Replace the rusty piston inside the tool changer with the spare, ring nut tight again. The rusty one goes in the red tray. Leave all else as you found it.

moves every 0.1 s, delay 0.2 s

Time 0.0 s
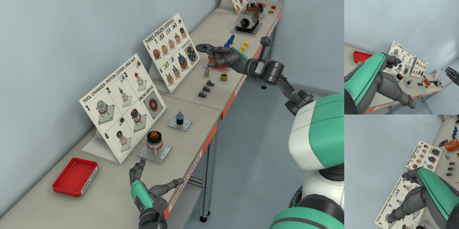C537 R535633515401509508509504600096t515488623i521606624m504606625r487607622l472604602e628688521 L495663407547512587587511451096t515512623i521394624m504394625r487393622l472396602e536734351

hold
R501495499e489507495 L501496499e501496491
R502486498501500501500e472516486 L502487499e503486477
R502477497e462517476 L501479498500500501500e505476469
R502474498e460512468 L501477498e507471470
R501478500e463509463 L500480499e509471474
R498486502e465511461 L499487501e508477477
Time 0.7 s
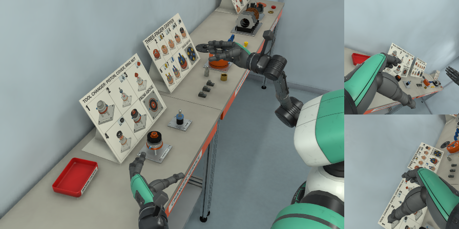C537 R536626514401509508508503600096t515488623i521606624m504606625r487607622l472604602e618693515 L496656407547513587586512451096t515512623i521394624m504394625r487393622l472396602e536729343

R497496503e467515462 L498495501500499499500e506486481
R497503502e478512475 L498501501e502496489
Re490505490 Le500500496
L500499501
R501498500
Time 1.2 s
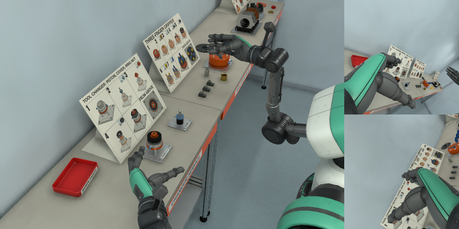C537 R535622515401510508508504600096t515488623i521606624m504606625r487607622l472604602e602699498 L495652407547512587587511452096t515512623i521394624m504394625r487393622l472396602e539719332

hold
B502496501
B506489502
B512480504
R501502506499500500500 B517471506
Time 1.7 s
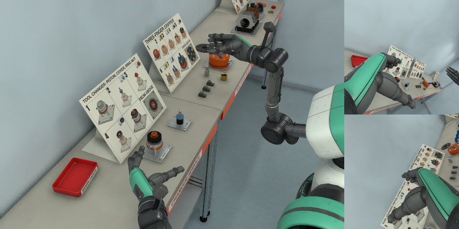C537 R535621515401509508508503600096t515488623i521606624m504606625r487607622l472604602e601699498 L495652407547512588587512452096t515512623i521394624m504394625r487393622l472396602e539719333

B521463507
B524456508
B528450510
B531446511
B533443511
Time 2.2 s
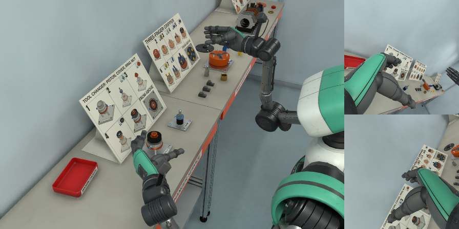C537 R533622535401509506506504600096t515488623i521606624m504606625r487607622l472604602e599699516 L496652426545512589588511454096t515512623i521394624m504394625r487393622l472396602e541719350

B534440512
B535439512
B534440512
R500499499 B533443511
B531446511
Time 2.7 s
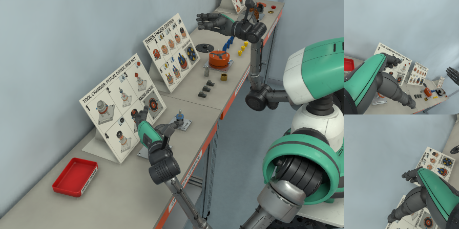C537 R528622568400509501502504600096t515488623i521606624m504606625r487607622l472604602e595699551 L496652457541512590590511458096t515512623i521394624m504394625r487393622l472396602e544719382

B528451510
B524457508
B520464506
B516471506
B511480504
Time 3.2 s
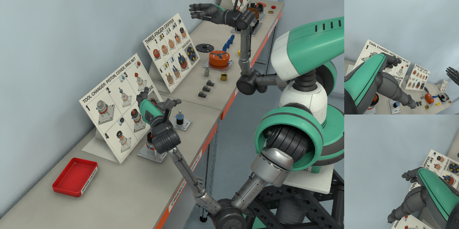C537 R522622595400509498498504600096t515488623i521606624m504606625r487607622l472604602e590699581 L494652484538513592591511461096t515512623i521394624m504394625r487393622l472396602e545719411

B506489502
hold
hold
hold
hold
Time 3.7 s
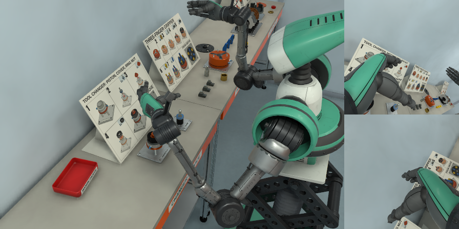C537 R521622601400509497497504600096t515488623i521606624m504606625r487607622l472604602e588699591 L494652490537512592592511462096t515512623i521394624m504394625r487393622l472396602e546719420

hold
hold
hold
hold
hold
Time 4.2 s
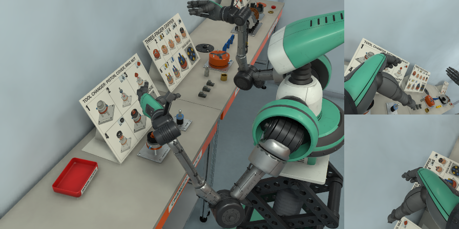C537 R521622601400509497497504600096t515488623i521606624m504606625r487607622l472604602e588699591 L494652490537512592592511462096t515512623i521394624m504394625r487393622l472396602e546719420

Li501500500r500508501l500501501
Li502500500m501500500r500538496l502520507
Lm502500500r502563471l505552498
Li502500500r502552451l507562471
Lr502525452l505540452
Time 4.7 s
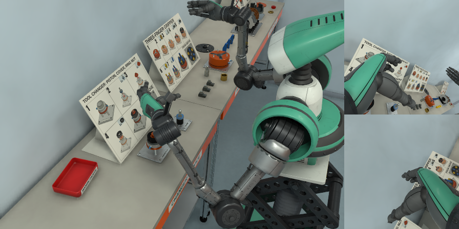C537 R521622601400509497497504600096t515488623i521606624m504606625r487607622l472604602e588699591 L494652490537512592592511462096t515512623i523395624m505394625r487421621l473409608e546719420

Lr501504474
Ll500499483
Ll501500498
Rm500499500 Lr500500499l501500498
Ri498500500m500485500r500492501l500499501 Lr500500499
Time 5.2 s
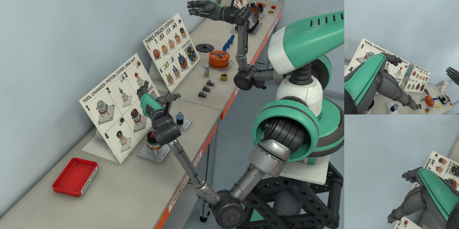C537 R521622601400509497497504600096t515488623i521606624m504606625r487607622l472604602e588699591 L494652490537512592592511462096t515512623i524395624m506394625r490460567l479462561e546719420

Ri496500500m500453485r500462496l502480507
Ri495500500m501445465r502438471l505448498
Rm502460454r502448450l507438471
Ri498500500m502484465r503475452l505460452
Rr501496474
Rl500501483
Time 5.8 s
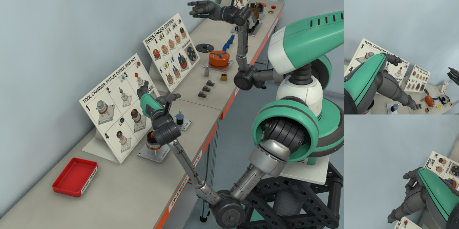C537 R521622601400509497497504600073t515488623i516604624m505548591r489544593l477551599e588699591 L494652490537512592592511462096t515512623i524395624m506394625r490460566l479462560e546719420

Rr500500498l501500498
Rr500500499l501500498 L499503501498505501500t500495501i500509501m500506500
L497507504493513503500t500489501i500514501m500511500
L494513507488522506500t500489501i500513500m500512500
L491518510485530510500t500487500i500504500m500512500
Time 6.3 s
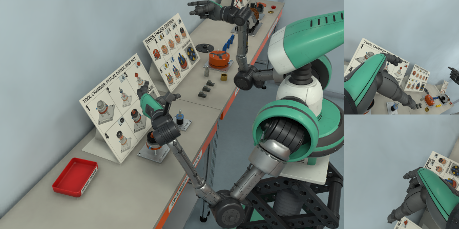C537 R521622601400509497497504600072t515488623i515606624m506544575r490540567l479538561e588699591 L494653490539514591591512459096t515511623i524397625m506395625r490460566l479462560e545718420

L491520511484535513500t500495500i500504500m500505500
L493521512485537516500t500495500m500505500
L494521513487538519500t500490500i499506500m500504500r500500499l500499499e465454524
L495521513489538520500t500498500i500501500m500502500l500499500e470450520
L496521511493536521500t500491500i500505500m500505500l500500499e477452518
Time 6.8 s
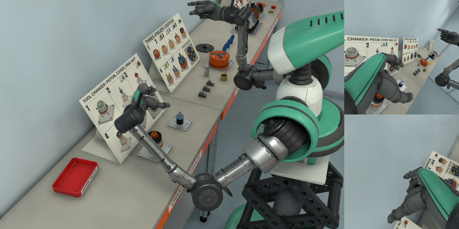C537 R521622601400509497497504600072t515488623i515606624m506544575r490540566l479539560e588699591 L491663494574544551553510415071t515496624i524411625m506410625r490460566l479462560e527701426

L496521511496534521500t500503500i500499500m501500500l500500501e483457520
L497520511499534521500r500500501e487457519
L498520510502534521500m500498500e491457515
L498520509505534521500e495459513
L498522508508535520500e497466514
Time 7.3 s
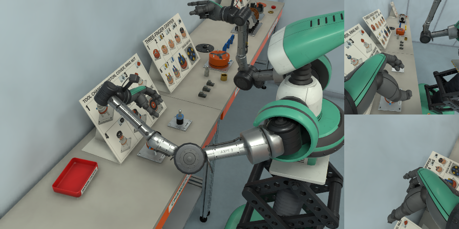C537 R521622601400509497497504600072t515488623i515606624m506544575r490540566l479539560e588699591 L489676498566575494484506401063t515492624i523414625m507414625r490460566l479461560e515676437

L499523507510537519500l500500499e499477514
L499524507513538518500e500488511
L498524507516538516500e500495507
L498524506517538513500e500501505
L498522505517535511500e499502501
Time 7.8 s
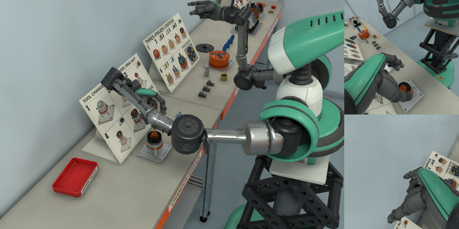C537 R521622601400509497497504600072t515488623i515606624m506544575r490540566l479539560e588699591 L486689502524595478425504434066t515493624i523413625m506413625r490460566l478461560e514661444

L498516503514527507500e500499498
L498511502510519504500e500499499
L499505501
L500502500501503500500
hold
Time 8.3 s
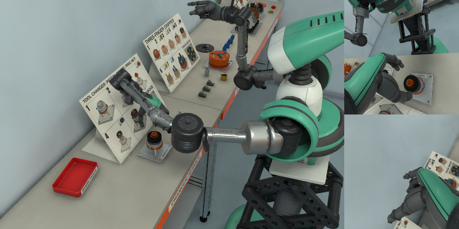C537 R521622601400509497497504600072t515488623i515606624m506544575r490540566l479539560e588699591 L484699505500600499401500484066t515494624i523413625m506413625r490460566l478461559e514661445

L500500500500500500500
L501502501
L502511503500502500500
L502523504500504500500
L502532505500505500500
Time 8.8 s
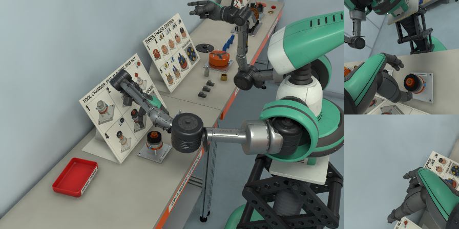C537 R521622601400509497497504600072t515488623i515606624m506544575r490540566l479539560e588699591 L484700505500600500401500487066t515494624i523413625m506413625r490460566l478461559e513661445

L502535505500506500500
L502530503500506500500
L501521501500505500500
L501510500
hold
